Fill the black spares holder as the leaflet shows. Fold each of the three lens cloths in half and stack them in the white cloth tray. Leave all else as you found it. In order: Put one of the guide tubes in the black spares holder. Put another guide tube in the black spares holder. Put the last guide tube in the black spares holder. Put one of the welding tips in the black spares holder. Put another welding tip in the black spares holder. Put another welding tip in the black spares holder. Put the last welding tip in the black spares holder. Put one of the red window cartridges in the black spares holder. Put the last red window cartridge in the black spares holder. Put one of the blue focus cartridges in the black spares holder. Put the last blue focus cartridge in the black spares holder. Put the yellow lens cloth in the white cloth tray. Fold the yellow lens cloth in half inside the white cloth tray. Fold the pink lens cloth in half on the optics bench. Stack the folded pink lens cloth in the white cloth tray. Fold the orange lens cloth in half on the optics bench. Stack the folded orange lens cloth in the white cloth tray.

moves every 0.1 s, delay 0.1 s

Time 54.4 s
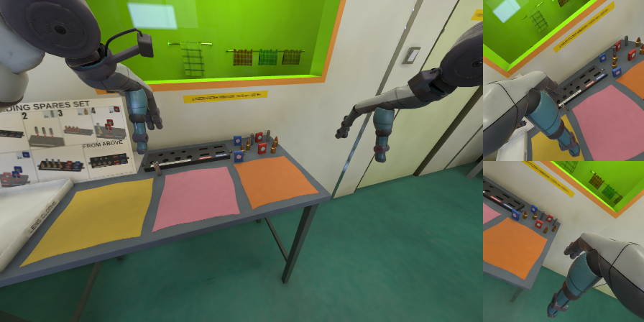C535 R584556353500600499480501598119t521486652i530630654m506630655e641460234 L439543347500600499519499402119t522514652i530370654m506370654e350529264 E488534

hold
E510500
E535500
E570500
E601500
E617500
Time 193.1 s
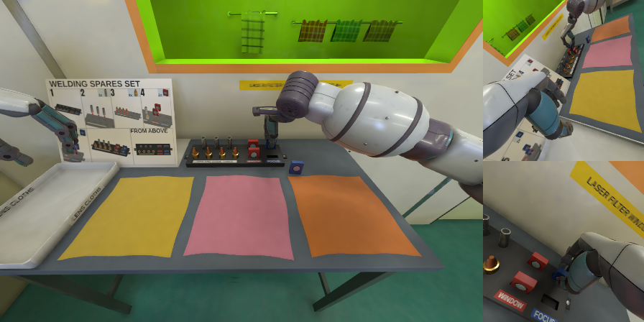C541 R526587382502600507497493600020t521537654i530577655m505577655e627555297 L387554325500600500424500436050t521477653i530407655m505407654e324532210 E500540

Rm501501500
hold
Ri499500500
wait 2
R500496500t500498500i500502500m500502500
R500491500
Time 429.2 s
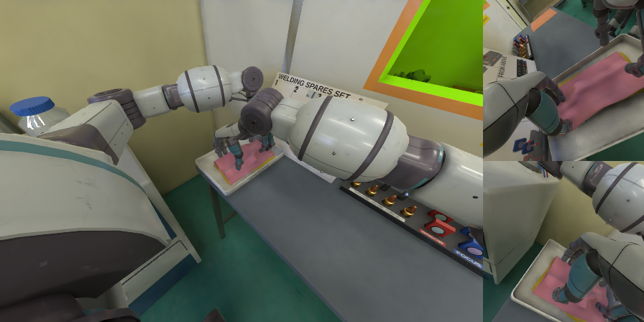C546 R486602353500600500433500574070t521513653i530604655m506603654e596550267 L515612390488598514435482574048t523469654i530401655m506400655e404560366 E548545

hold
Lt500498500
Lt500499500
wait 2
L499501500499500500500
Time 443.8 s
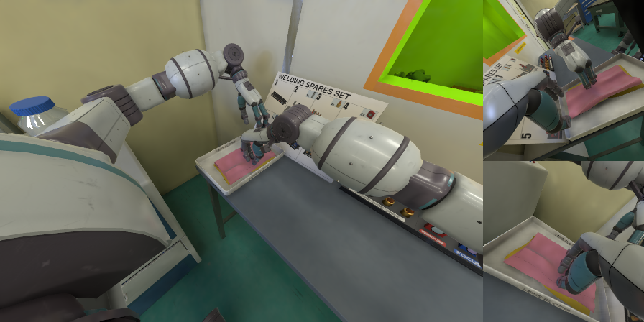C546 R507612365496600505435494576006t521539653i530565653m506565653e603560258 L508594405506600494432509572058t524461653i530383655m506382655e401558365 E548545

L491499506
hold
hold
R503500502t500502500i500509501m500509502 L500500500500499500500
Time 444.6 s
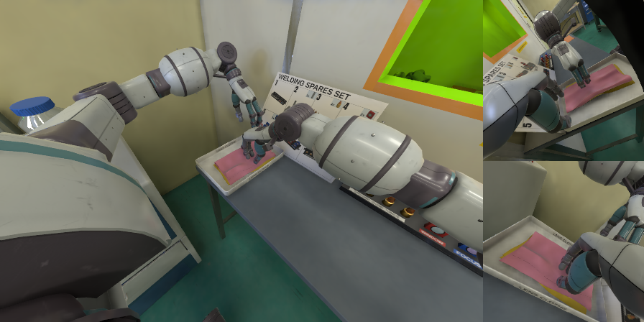C546 R509612367496600505435494576019t521538653i530577654m506577654e603560258 L503593408506600494430509571058t524461653i530383655m506382655e398555364 E548545

R518500516499500499500 L497498497500493500500
R519499517 L496497498500492500500
R518499516i500501500e497496504 L496498497500492499500
R518499515e498496503 L496498497500491499500
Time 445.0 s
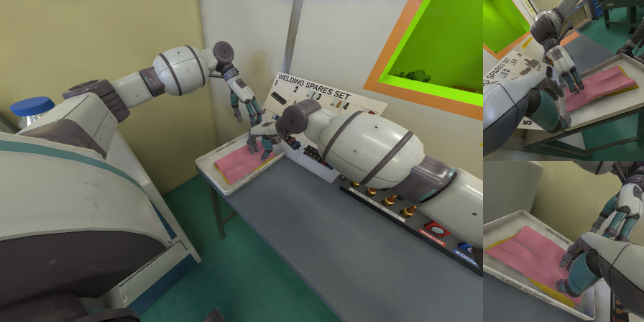C546 R516612373497600504435495576031t521532653i530583655m506584654e601560260 L502592407506600494423508564058t524461653i530383655m506382655e394553362 E548545

R516499514 L497498497500491499500
R513500511 L496497497500492500500
R508500508 L497497497500492500500
R504500504 L497498498500493500500
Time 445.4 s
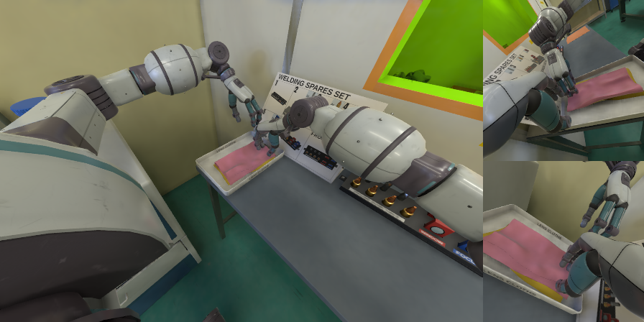C546 R522612379497600504435495576032t521532653i530584655m506584654e600560261 L500592406507600495416509554058t524461653i530383655m506382655e388549360 E548545

L498499498500495499500
R500503500 L498499499500497499500
R500507500 L498499499500497500500
R500508500499500500500
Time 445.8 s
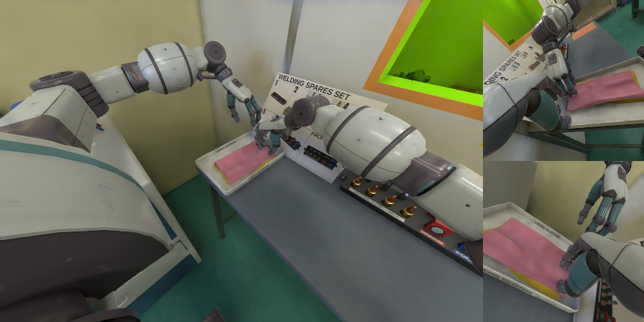C546 R523612380497600504435495576032t521532653i530584655m506584654e600560261 L499591405508600496412509547058t524461653i530383655m506382655e384546358 E548545

R500507500
R500505500
R500504500
R500502500
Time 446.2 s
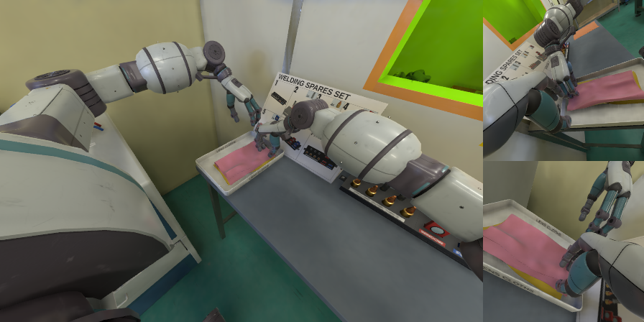C546 R523615380497600503435496576032t521532653i530584655m506584654e600562261 L499591405508600496412509546058t524461653i530383655m506382655e383546357 E548545

R500502500
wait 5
Ri501498500m499497500
hold
Ri500498500
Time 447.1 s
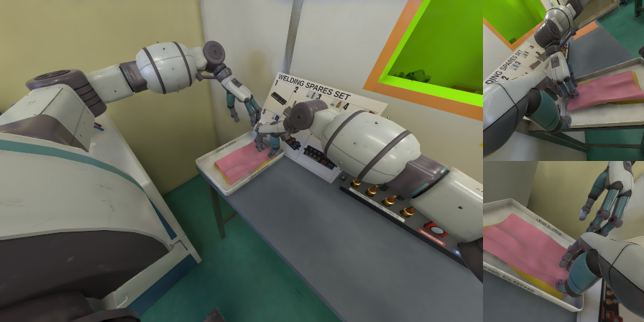C546 R523615380497600503435496576030t521532653i531583655m505583654e599562261 L499591405508600496412509546058t524461653i530383655m506382655e384546358 E548545

Ri500498500m500497500
Ri500498500
Ri500498500
Ri500498500m500497500
Ri500498500
Ri500498500
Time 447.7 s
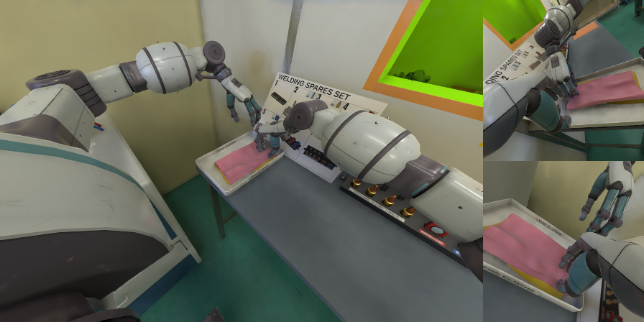C546 R523615380497600503435496576026t521532653i531580655m505578654e599562261 L499591405508600496412509546058t524461653i530383655m506382655e384546358 E548545

Ri500498500m500497500
Ri500498500
Ri500498500
Ri500498500m501497500
Ri500498500
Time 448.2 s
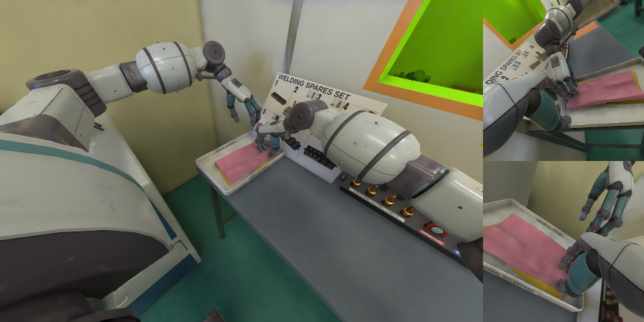C546 R523615380497600503435496576024t521532653i531577655m505576654e599562261 L499591405508600496412509546058t524461653i530383655m506382655e384546358 E548545

Ri500495499m501495498
Ri500495499m500495498
Ri500495499m500495498
Ri499495498m500495498
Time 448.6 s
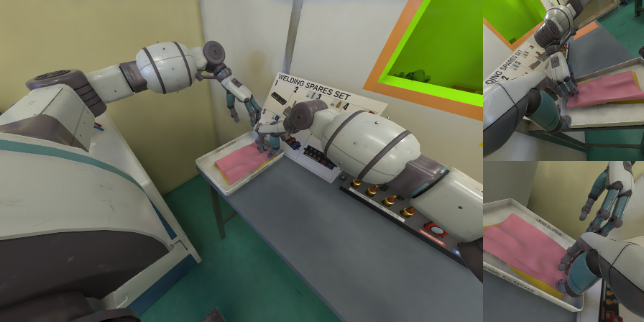C546 R523615380497600503435496576019t521532653i531572654m506571653e599562261 L499591405508600496412509546058t524461653i530383655m506382655e384546358 E548545

Ri499495498m500495497
Ri500495498m500495497
Ri500495498m500495497
Ri500495498
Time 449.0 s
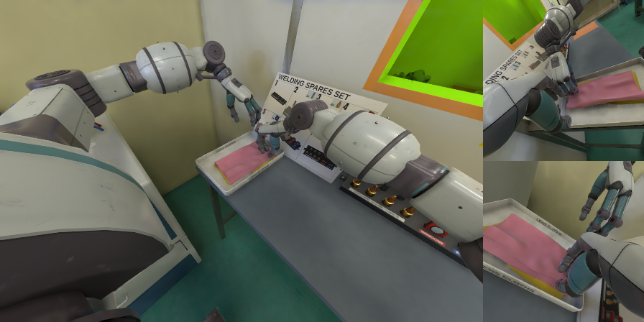C546 R523615380497600503435496576013t521532653i530567652m506565650e599562261 L499591405508600496412509546058t524461653i530383655m506382655e384546358 E548545

Ri500496498
Ri500496499
Ri500497499m500499500
hold
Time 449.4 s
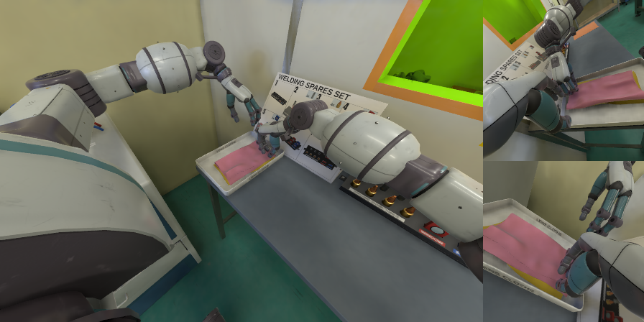C546 R523615380497600503435496576008t521532653i530561650m506561648e599562261 L499591405508600496412509546058t524461653i530383655m506382655e384546358 E548545

hold
R500500500
R500498500
R500495500
R500493500
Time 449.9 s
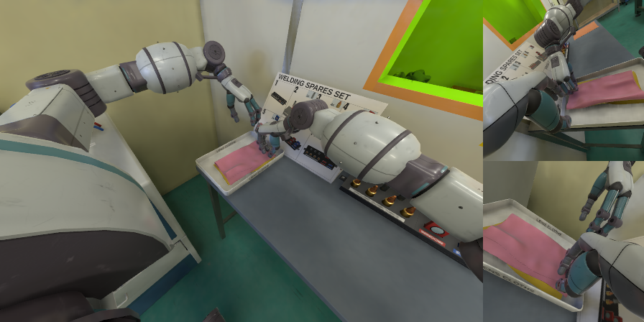C546 R523615380497600503435496576007t521532653i530560650m506561648e599562261 L499591405508600496412509546058t524461653i530383655m506382655e383546357 E548545

hold
R500498500
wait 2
R501500500t500505500i500519505m500517506
R503500499t500502500i500522505m500517505
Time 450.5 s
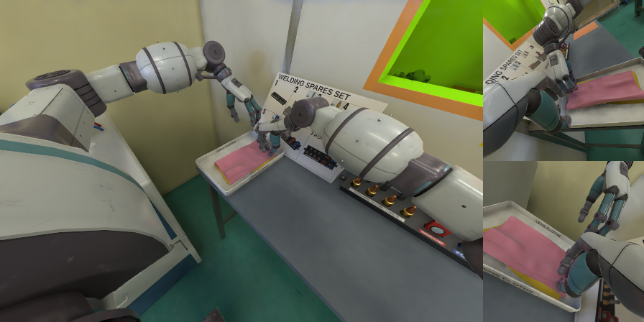C546 R523613380497600503435496576007t521532653i530560650m506561648e600561261 L499591405508600496412509546058t524461653i530383655m506382655e383546357 E548545

R505500498501500500500t500501500m500517505
R505500498m500509502
R505500498m500505501
R504500499i500501500e503496498
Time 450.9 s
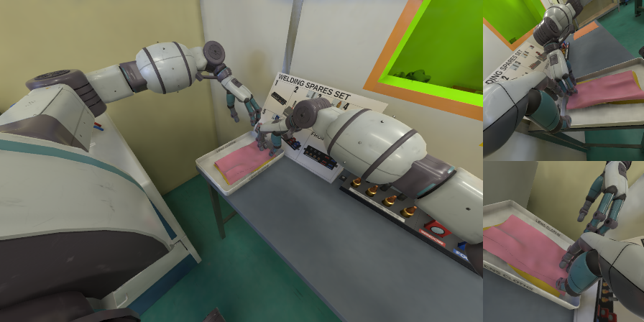C546 R525613379497600504435495576026t521534653i530581655m506580654e601562260 L499591405508600496412509546058t524461653i530383655m506382655e383546358 E548545

hold
R501500500
hold
hold
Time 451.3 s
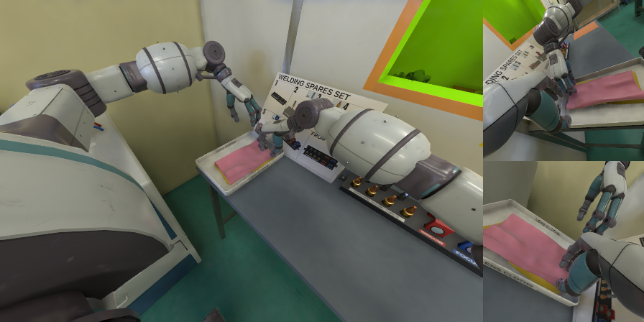C546 R526613379497600504435495576028t521534653i530582655m506582655e602561260 L499591405508600496412509546058t524461653i530383655m506382655e384546358 E548545

R500502500
R500504500
R500506500
R500505500
R500503500
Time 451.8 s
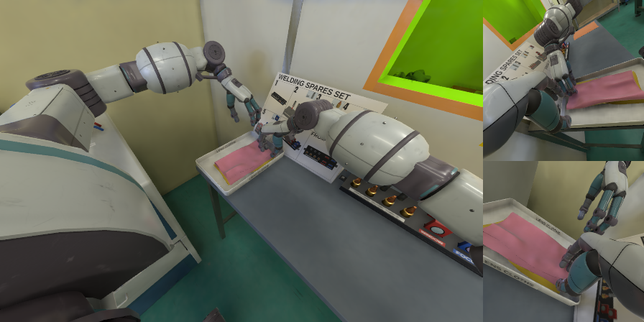C546 R526615379497600504435495576028t521534653i530582655m506582655e601561259 L499591405508600496412509546058t524461653i530383655m506382655e383546358 E548545

R500502500
hold
R500502500
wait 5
Ri501498500m499497500
hold
Ri500498500
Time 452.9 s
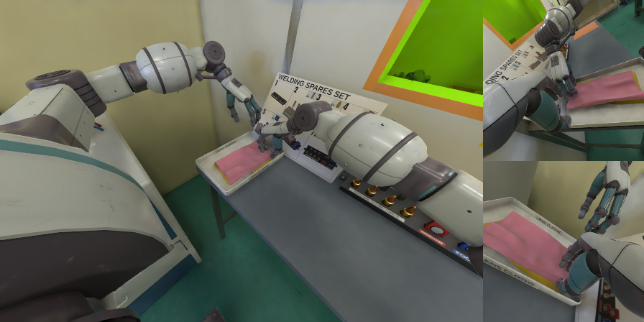C546 R526616379497600504435495576027t521534653i531581655m505581655e601562260 L499591405508600496412509546058t524461653i530383655m506382655e384546358 E548545

Ri500498500m500497500
Ri500498500
Ri500498500
Ri500498500m500497500
Ri500498500
Ri500498500
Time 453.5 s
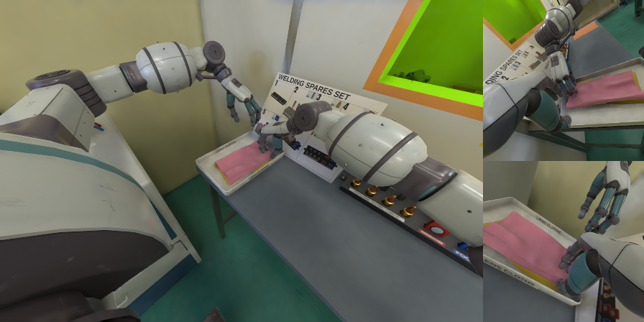C546 R526616379497600504435495576023t521534653i531578655m505576655e601562260 L499591405508600496412509546058t524461653i530383655m506382655e384546358 E548545

Ri500498500m500497500
Ri500498500
Ri500498500
Ri499498500m501497500
Ri499498500
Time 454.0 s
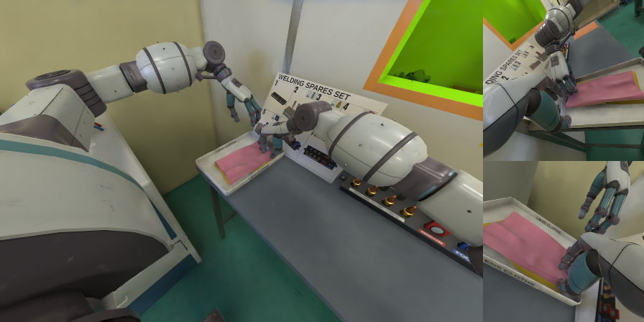C546 R526616379497600504435495576020t521534653i531575655m505574655e601562259 L499591405508600496412509546058t524461653i530383655m506382655e384546358 E548545

Ri500498500
Ri500498500m500497500
Ri500498500
Ri500498500m500497500
Ri500498500
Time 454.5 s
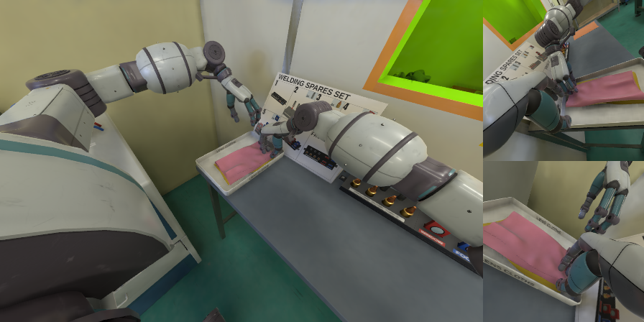C546 R526616379497600504435495576016t521534653i530572655m506570655e601562259 L499591405508600496412509546058t524461653i530383655m506382655e384546358 E548545

Ri500498500
Ri500498500
R500499500i500498500
R500497500
R500493500
R501490500
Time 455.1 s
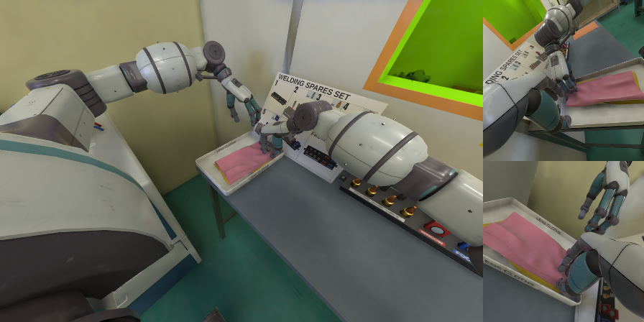C546 R526615379497600504435495576014t521534653i530569655m506568655e601562259 L499591405508600496412509546058t524461653i530383655m506382655e383546358 E548545

R500488500
R500490500
hold
hold
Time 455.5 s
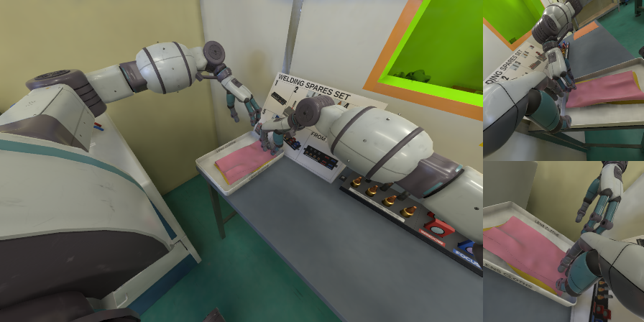C546 R526611379497600504435495576014t521534653i530569655m506568655e602560260 L499591405508600496412509546058t524461653i530383655m506382655e384546358 E548545

hold
R500500500t500501501i499502500m500503500
hold
Ri499502500
Rt500503500i500502500m500503500
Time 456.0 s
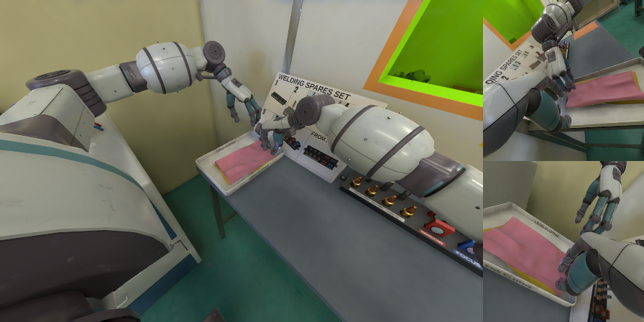C546 R526610379497600504435495576015t521534654i529570655m506570655e602560260 L499591405508600496412509546058t524461653i530383655m506382655e383546358 E548545

Rt500504500i500502500
Rt500504500i500502500m500503500
Rt500504500i500502500m500503500
Rt501505500i500502500
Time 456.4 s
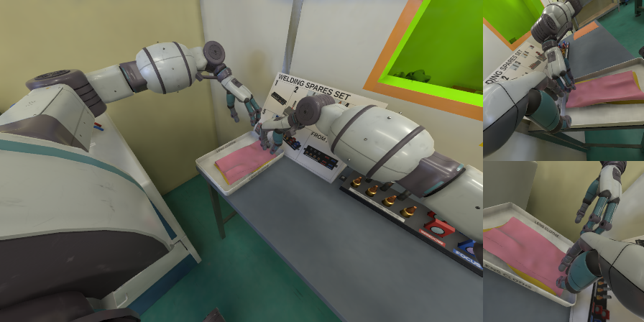C546 R526610379497600504435495576014t521538654i529572655m506574655e602560260 L499591405508600496412509546058t524461653i530383655m506382655e383546358 E548545

Rt501506499i500502500m500503500
Rt501506499i500502500
Ri500502500m500503500
Rt500502500i500502500
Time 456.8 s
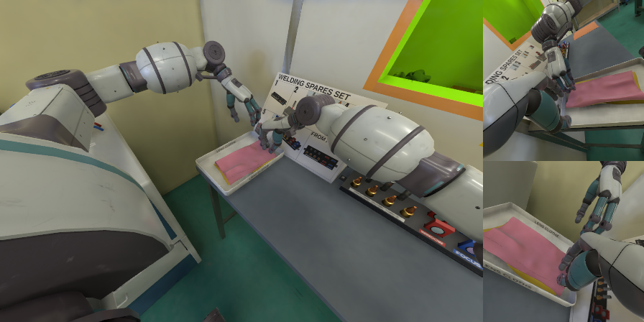C546 R526610379497600504435495576010t522545653i529575655m506577655e602560260 L499591405508600496412509546058t524461653i530383655m506382655e383546358 E548545

Ri500502500m500503500
R499500499i500502500
R496500497i500502500m500503500
R492500493i501502500m500503500
R488500489i501502500m500503500
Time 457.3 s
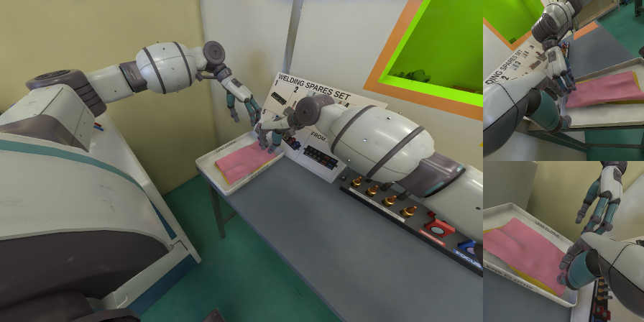C546 R525610378497600504435495576013t522546654i529578655m506581655e602560259 L499591405508600496412509546058t524461653i530383655m506382655e383546357 E548545

R484500485i500502500
R479500481i500502500
R475500478i500502500m500501500e504496497
R473500476i500502500
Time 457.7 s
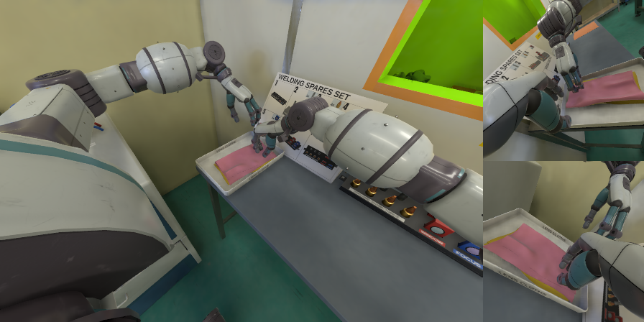C546 R518611372497600504435495576015t522546654i530580655m506583655e603560258 L499591405508600496412509546058t524461653i530383655m506382655e383546358 E548545

R473499475i500502500
R473500475i500502500
R473500475i500502500
R473500475e500500500
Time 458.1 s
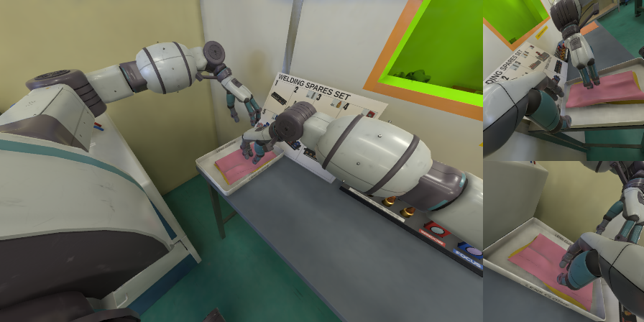C546 R507610362497600504435495576017t522546654i530583655m506584655e604559257 L499591405508600496412509546058t524461653i530383655m506382655e383546358 E548545

R473500476e499499501
R474500477e498500502
R476500479e497501503
R480500482
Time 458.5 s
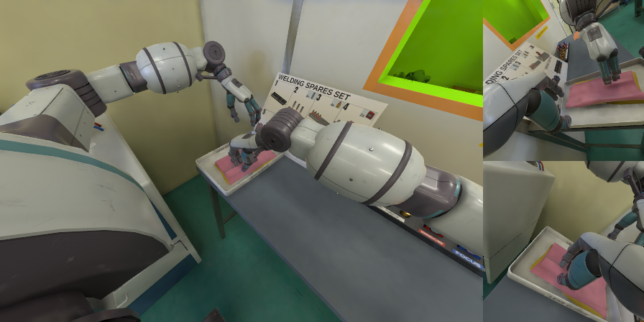C546 R496610352497600504435495576017t522546654i530584655m506584655e604560257 L499591405508600496412509546058t524461653i530383655m506382655e384546358 E548545

R486500487
R490500491
R494500494
hold
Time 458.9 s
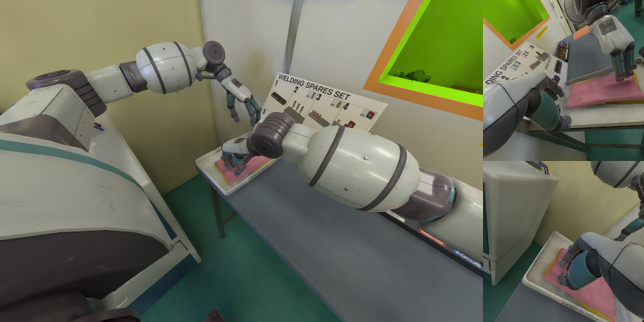C546 R491610347497600504435495576017t522546654i530584655m506584655e603560258 L499591405508600496412509546058t524461653i530383655m506382655e383546358 E548545

hold
hold
R500503501
R500506501
R500509501
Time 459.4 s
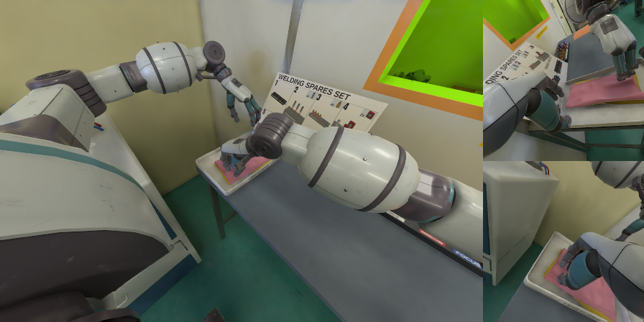C546 R490611347497600504435495576017t522546654i530584655m506584655e603561258 L499591405508600496412509546058t524461653i530383655m506382655e383546358 E548545

R500509501
R500508500
R500506500
R500504500
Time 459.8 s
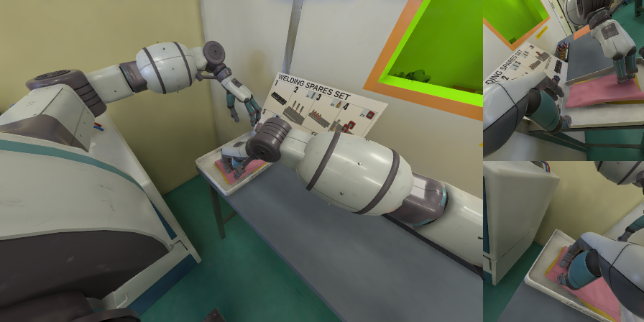C546 R490614347497600504435495576017t522546654i530584655m506584655e602563258 L499591405508600496412509546058t524461653i530383655m506382655e383546357 E548545

R500503500
R500502500
R500502500
hold
